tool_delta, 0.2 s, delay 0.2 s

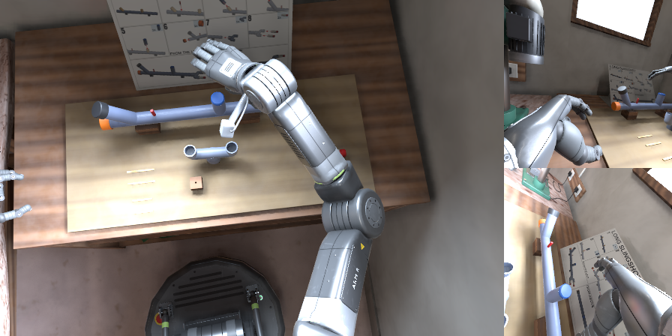R -51 822 364, 4 98 19, -80 -8 60, 96, tips 15 -36 107, 21 128 108, 4 130 109, -13 130 105, -30 122 87. L -524 909 134, 74 57 36, 19 33 -92, 57, tips 15 -11 124, 24 -83 126, 7 -83 125, -10 -40 66, -21 -39 59. Base. Camera 1019, 1 98 21, 100 -1 0

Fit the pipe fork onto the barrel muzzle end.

R554481519495496465500t500500500i500500500m500500500r500500500l499502498 L500500500500500500501t500500500i500500500m500500500r500500500l500500500 B500500500
